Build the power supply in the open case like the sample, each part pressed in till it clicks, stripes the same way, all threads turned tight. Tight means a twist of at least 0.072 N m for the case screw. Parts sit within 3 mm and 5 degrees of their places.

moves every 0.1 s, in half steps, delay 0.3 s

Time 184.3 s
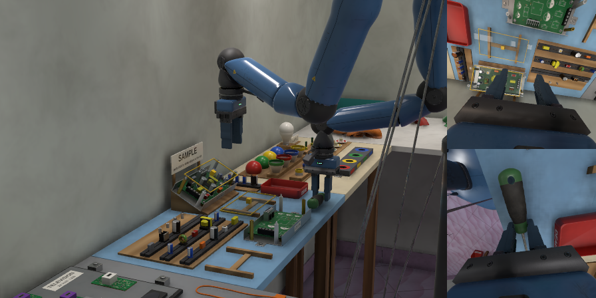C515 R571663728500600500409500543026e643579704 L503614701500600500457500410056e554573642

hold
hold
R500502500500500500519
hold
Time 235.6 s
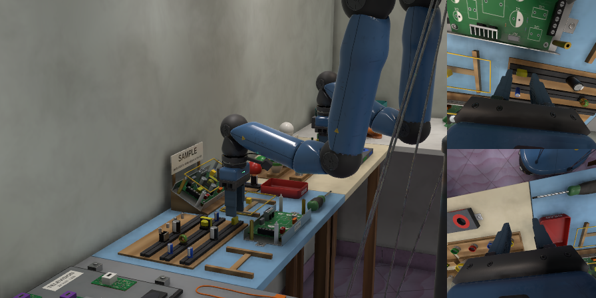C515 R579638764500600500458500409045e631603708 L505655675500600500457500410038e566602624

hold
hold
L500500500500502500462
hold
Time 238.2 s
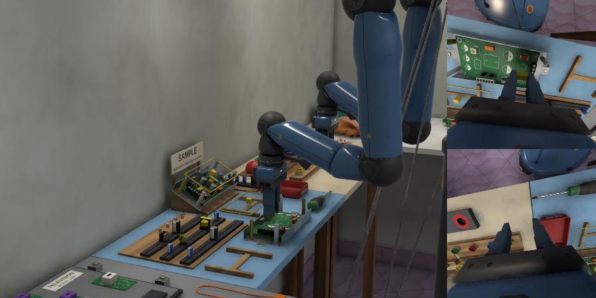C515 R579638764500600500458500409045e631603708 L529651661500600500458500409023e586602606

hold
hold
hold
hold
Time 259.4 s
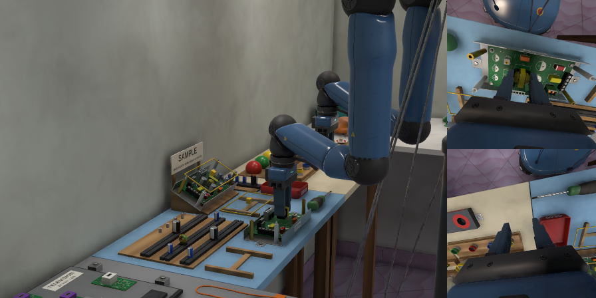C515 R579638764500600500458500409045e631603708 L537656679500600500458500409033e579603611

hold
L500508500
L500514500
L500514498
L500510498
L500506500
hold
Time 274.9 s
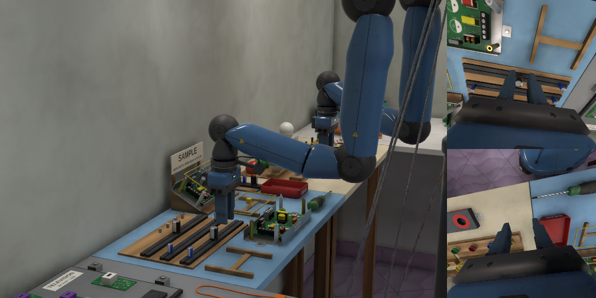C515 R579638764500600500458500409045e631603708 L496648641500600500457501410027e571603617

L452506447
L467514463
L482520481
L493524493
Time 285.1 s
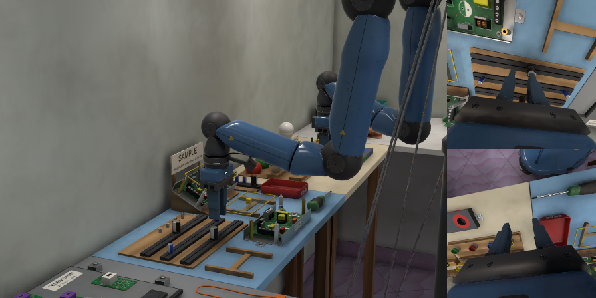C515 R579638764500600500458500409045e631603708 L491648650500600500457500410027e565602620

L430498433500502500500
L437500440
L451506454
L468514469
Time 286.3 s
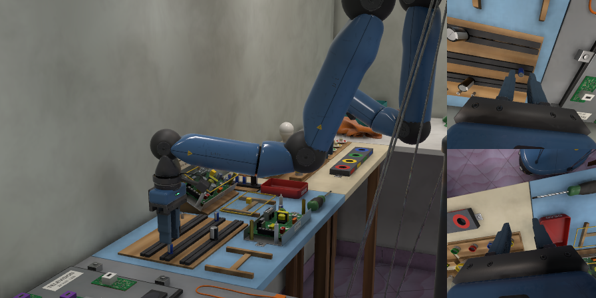C515 R579638764500600500458500409045e631603708 L465653625500600500456500410027e544597618

L502518500
L502524500
L500522500
L500512500
hold
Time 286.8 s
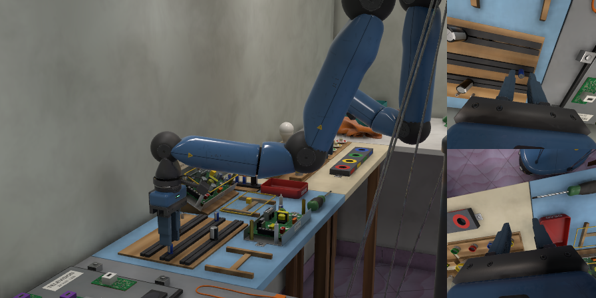C515 R579638764500600500458500409045e631603708 L465655625500600500456500410027e544597618

hold
L500500500500500500473
hold
hold
hold
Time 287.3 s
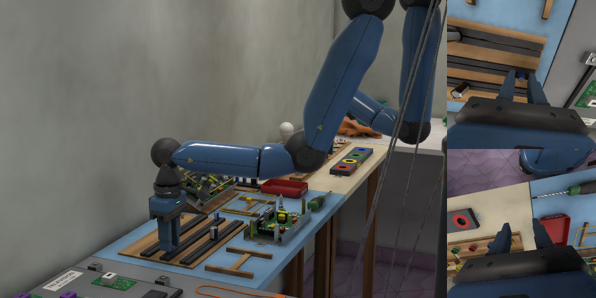C515 R579638764500600500458500409045e631603708 L465658625500600500456500410027e544597618

hold
hold
hold
hold
L500486500
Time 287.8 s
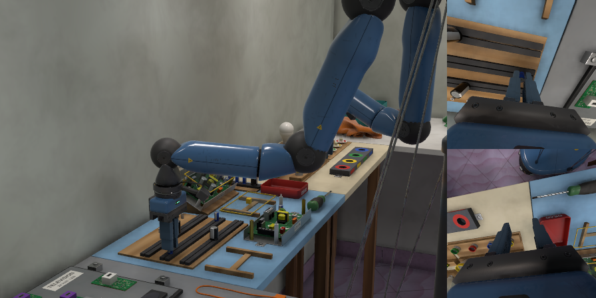C515 R579638764500600500458500409045e631603708 L465658625500600500456500410011e544597618

L502472502
L505450503
L510436508
L531448525
L552468544
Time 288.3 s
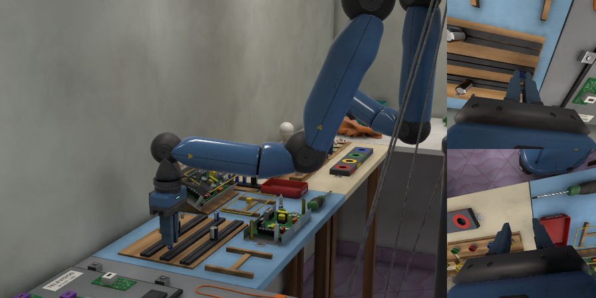C515 R579638764500600500458500409045e631603708 L465654625500600500456500410011e545597618

L567486557
L574496564500498500500
L578500566
L578502566
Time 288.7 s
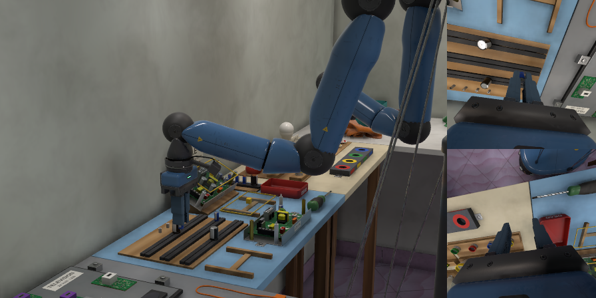C515 R579638764500600500458500409045e631603708 L473644632500600500456500410011e550599619

L576502566
L576500566
L578500566
L578500566
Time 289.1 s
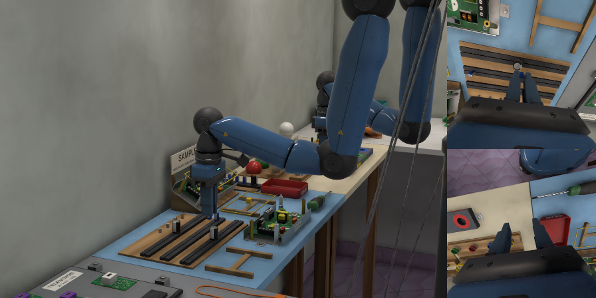C515 R579638764500600500458500409045e631603708 L491644647500600499457499410011e563602620

L577500568
L577502568
L577502568
L577500568
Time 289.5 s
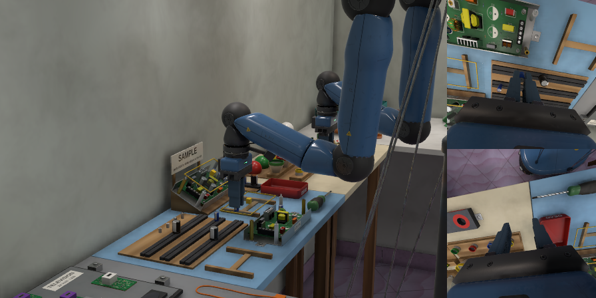C515 R579638764500600500458500409045e631603708 L508644662500600499457499410011e572603618

L577500568
L576500566
L574502564
L567510561502498498500
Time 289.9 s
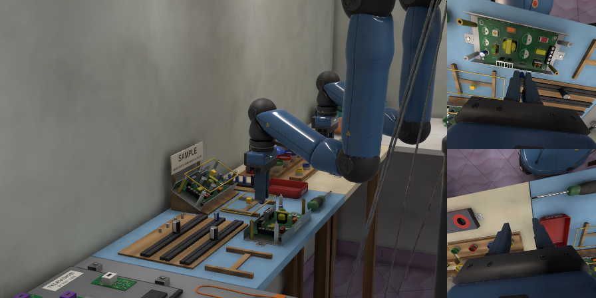C515 R579638764500600500458500409045e631603708 L525644677500600499457499410011e575603617

L549532546
L529552527
L513548514
L505532503
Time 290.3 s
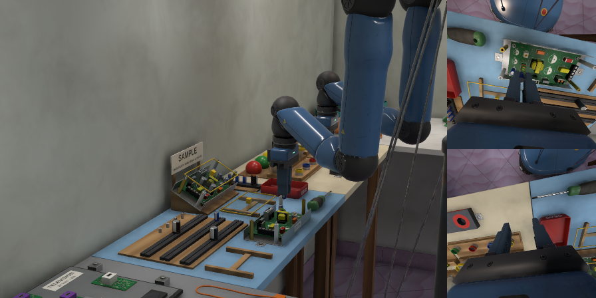C515 R579638764500600500458500409045e631603708 L540646690500600500458500409011e574603619

L500516500500500500500
hold
hold
hold
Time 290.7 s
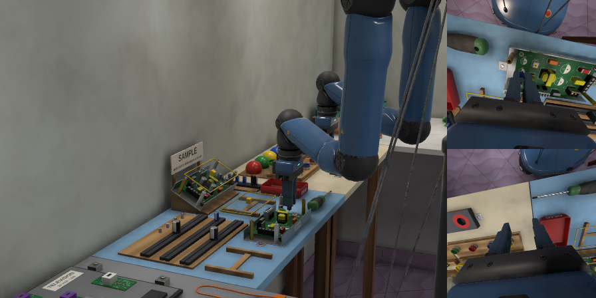C515 R579638764500600500458500409045e631603708 L543655693501600500458500409011e574603620

hold
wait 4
L500508500
L500516500
L500514498
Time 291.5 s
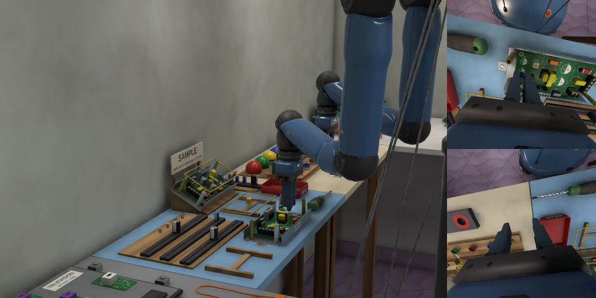C515 R579638764500600500458500409045e631603708 L543655693501600500458500409011e574603620

L500510498
hold
L500506500
hold
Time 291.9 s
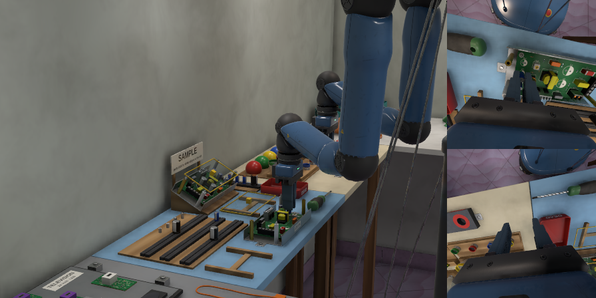C515 R579638764500600500458500409045e631603708 L543657693501600500458500409011e574603620

hold
L500510500
L500514500
L500514500
L500516500
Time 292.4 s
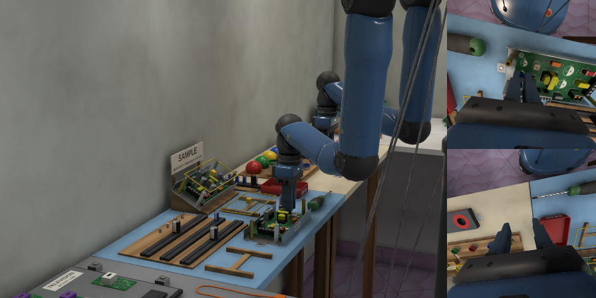C515 R579638764500600500458500409045e631603708 L543658693500600500458500409011e574603620

hold
hold
L500512500
L500508500
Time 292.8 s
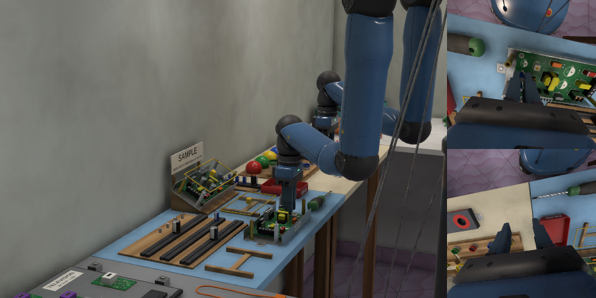C515 R579638764500600500458500409045e631603708 L543658693500600500458500409011e574603620

L502504500
L502502500500500500510
L502500500500500500504
hold
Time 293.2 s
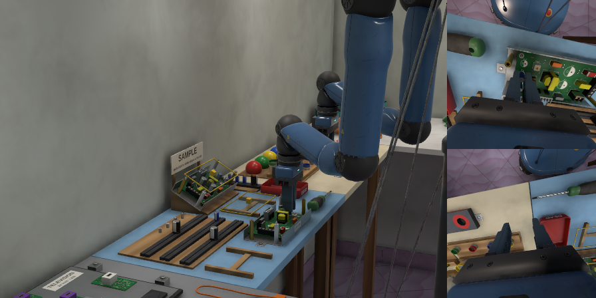C515 R579638764500600500458500409045e631603708 L543658693500600500458500409011e574603620

hold
L500500500
hold
hold
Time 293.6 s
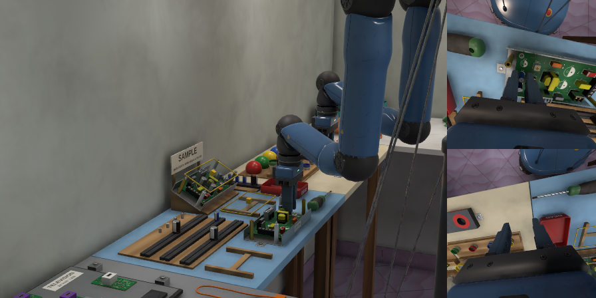C515 R579638764500600500458500409045e631603708 L543659693500600500458500409021e574603619

hold
L500488500
L500474500
L498462500
L492458499
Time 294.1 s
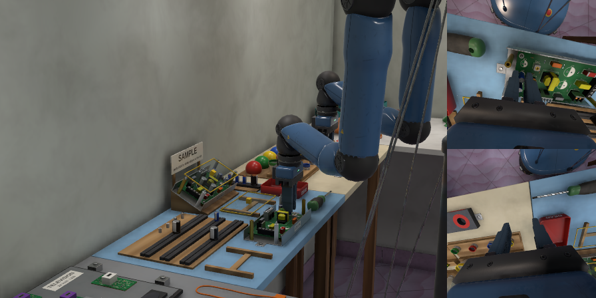C515 R579638764500600500458500409045e631603708 L543658693500600500458500409015e574603619

L477468494
L460482491500500500512
L439492486
L420498481
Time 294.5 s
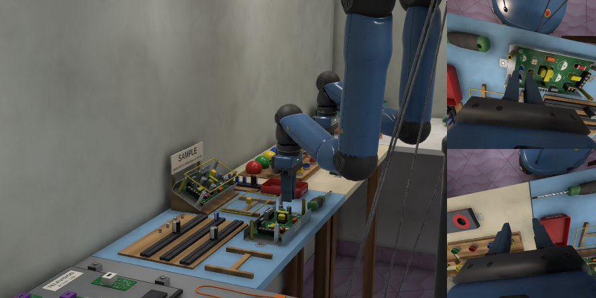C515 R579638764500600500458500409045e631603708 L542650693500600500458500409015e574603620

L407498480
L401498479500502500500
L401498477
L403498478
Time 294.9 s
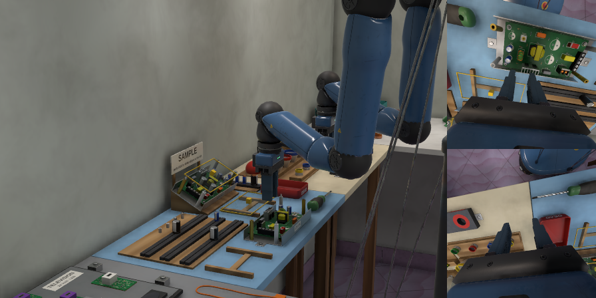C515 R579638764500600500458500409045e631603708 L527649689501600500458500409027e571602623

L409496479
L420498481
L439506486
L458516491
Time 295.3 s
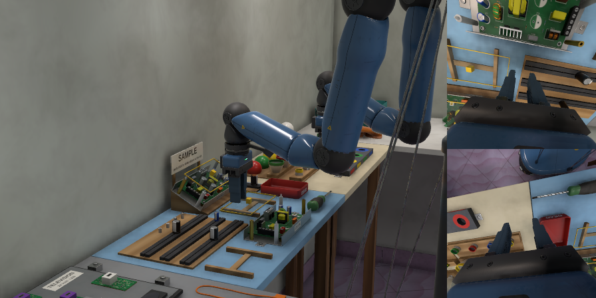C515 R579638764500600500458500409045e631603708 L505648684501600500457501410027e563601629

L479522496
L494522499500502502500
L500514500
hold
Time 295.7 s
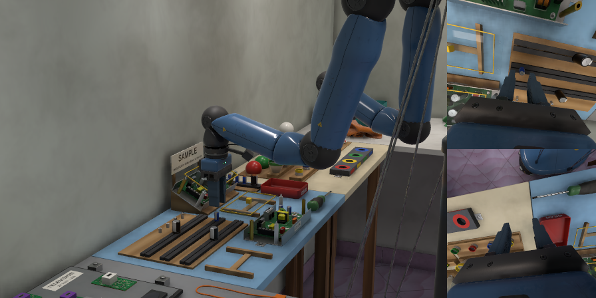C515 R579638764500600500458500409045e631603708 L493651681501600500457501410027e555599632

hold
hold
hold
L502510500
L502520502
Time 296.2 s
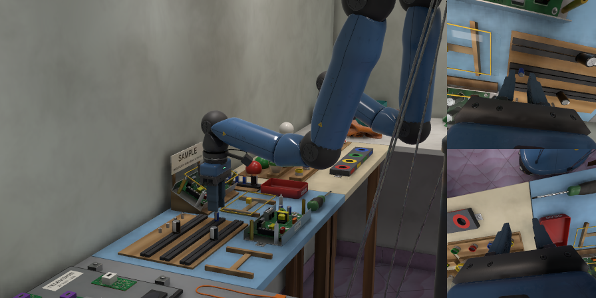C515 R579638764500600500458500409045e631603708 L492653681500600500456500410027e555599632

L502522502
L502520502
L500512500
L500504500
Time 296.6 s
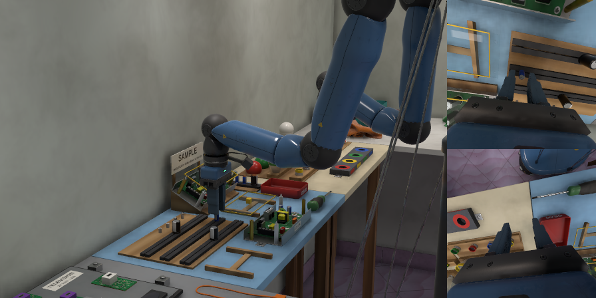C515 R579638764500600500458500409045e631603708 L493656681500600500456500410027e555599632

hold
L500500500500500500473
hold
hold
hold
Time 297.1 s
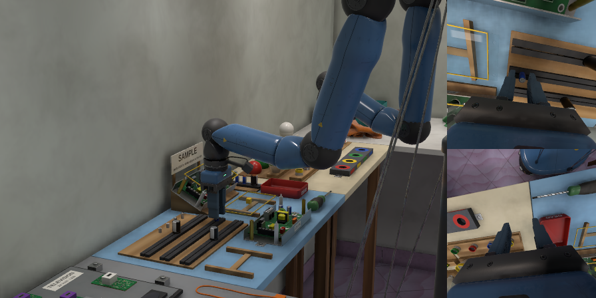C515 R579638764500600500458500409045e631603708 L493658682500600500456500410027e555599632

hold
hold
hold
hold
L502486500
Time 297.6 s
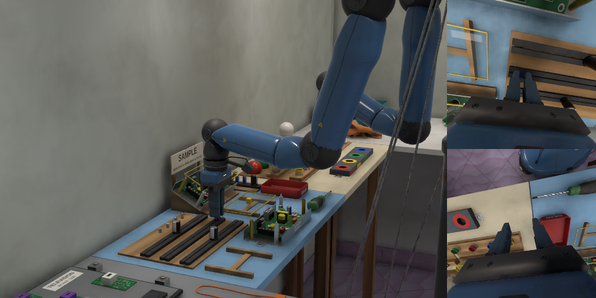C515 R579638764500600500458500409045e631603708 L493658682500600500456500410012e555599632

L502472500
L504452499
L513438502
L538448506
L565468509
